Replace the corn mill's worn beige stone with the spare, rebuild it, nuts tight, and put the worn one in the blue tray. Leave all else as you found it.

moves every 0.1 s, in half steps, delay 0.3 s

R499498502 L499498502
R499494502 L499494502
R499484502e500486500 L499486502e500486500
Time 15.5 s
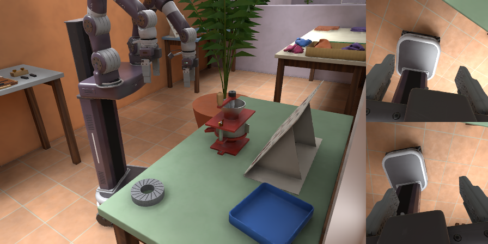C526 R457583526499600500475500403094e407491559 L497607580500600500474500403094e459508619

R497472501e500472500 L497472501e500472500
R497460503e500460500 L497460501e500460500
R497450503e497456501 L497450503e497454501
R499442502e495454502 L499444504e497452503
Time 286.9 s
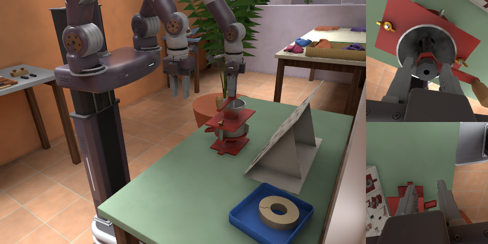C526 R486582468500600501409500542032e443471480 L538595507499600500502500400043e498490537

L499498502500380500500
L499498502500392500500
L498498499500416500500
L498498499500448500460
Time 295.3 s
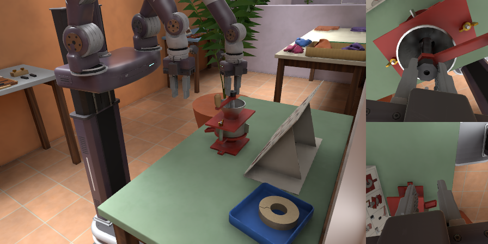C526 R487582468500600501409500542032e443471480 L538596508499600501401499490029e498490537

L496498501498616499500
L494498500498614499500
L494498500498614499500
L494498500498614499500
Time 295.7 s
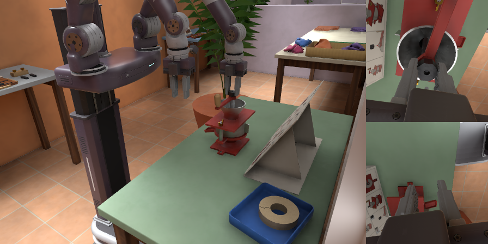C526 R487582468500600501409500542032e443471480 L539596507500600501436499577029e498490537

L494498500498616499500
L494498500498608499500
L493498502498566499500
hold
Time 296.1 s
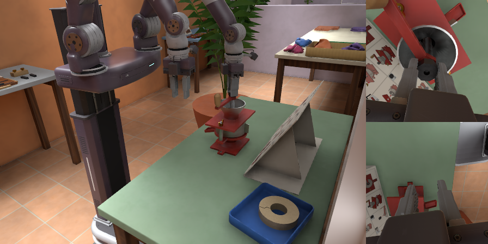C526 R487582468500600501409500542032e443471480 L539596507501600501505499600029e498490536

hold
hold
L493498502499500502514
hold
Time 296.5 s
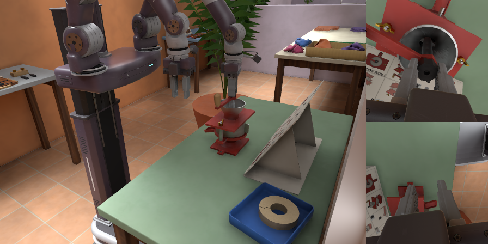C526 R487582468500600501409500542032e443471480 L539596507501600500534499594029e498490537

hold
hold
L502500501498472499500
L500500500500424500500
L497498501500392500500
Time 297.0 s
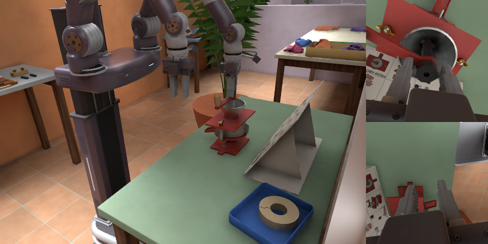C526 R486582468500600501409500542032e443471480 L538596507500600500534500594043e498490537

L497496501500380500500
L497498501500378500500
L497498501500380500500
L497498501500380500500
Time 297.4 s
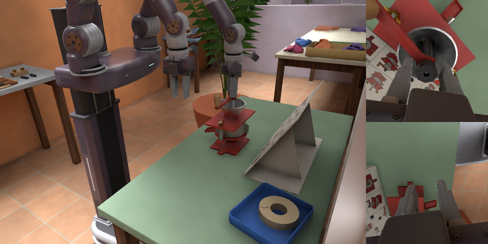C526 R486582468500600501409500542032e443471480 L538596507500600500465500594043e498490537

L500498500500380500500
L500498500500382500500
L497498501500382500500
L497498501500380500500
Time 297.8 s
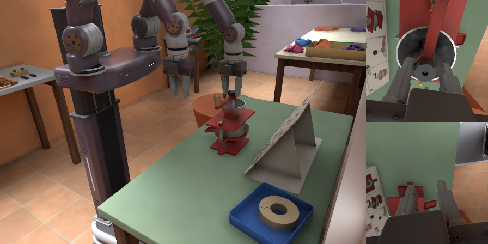C526 R486582468500600501409500542032e443471480 L538596507500600500405500531043e498490537

L497498501500380500500
L497498501500378500500
L497498501500380500500
L497498501498380499500
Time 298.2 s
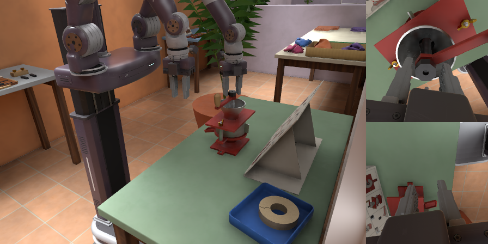C526 R486582468500600501409500542032e443471480 L538596507500600501411500455043e498490537

L497498501498380499500
L497498501499380502500
L499500502499378502500
L500500500500378500500
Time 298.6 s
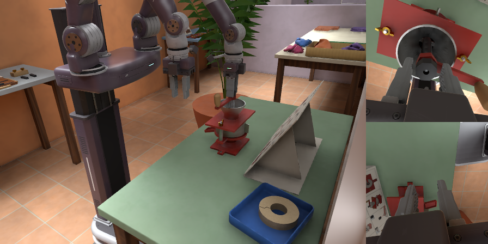C526 R487582468500600501409500542032e443471480 L538596507500600500479500402043e498490537

L498498499500380500500
L497498501500392500500
L497498501500414500500
L497498501499444497460
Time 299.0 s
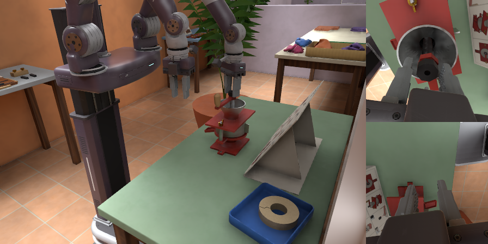C526 R487582468500600501409500542032e443471480 L538596507499600500564500423043e498490537

L497498501499474497460
L499498502500494500460
hold
L495498502500526500500
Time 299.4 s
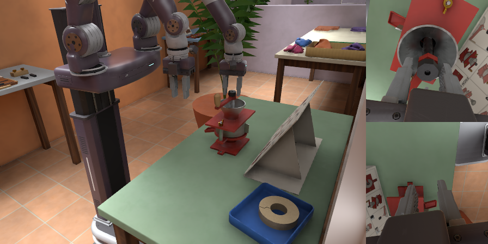C526 R487582468500600501409500542032e443471480 L538596507501600499595499468029e498490537

L495498502502572501500
L495498502502606501500
L497498503502616501500
L497498503502618501500
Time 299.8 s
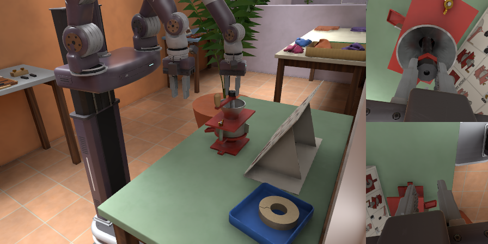C526 R487582468500600501409500542032e443471480 L538596507500600499585499448029e498490537

L497498503502616501500
L497498501503616499500
L497498501503616499500
L497498501501616498500
